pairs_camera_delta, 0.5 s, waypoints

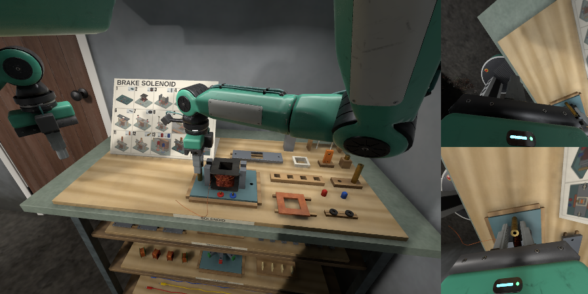R -67 59 618, 0 86 51, 13 -51 85, 26. L -402 16 510, 1 86 51, 75 -34 56, 0. Base. Camera 448, 0 -86 -50

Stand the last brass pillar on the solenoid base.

R: position x=+18 y=-56 z=-32 | L: position x=+0 y=+0 z=+0 rotation rx=+0.1 ry=+0.0 rz=+0.1 | base forward=+0 left=+0 turn_left=+0.0
